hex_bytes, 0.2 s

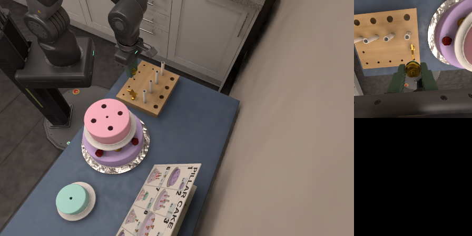R -100 627 523, 0 100 1, -41 1 -91, 26. Base. Camera 869, 9 88 47, 99 -11 0

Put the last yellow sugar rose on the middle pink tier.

82CA3F746800800800D03800800800
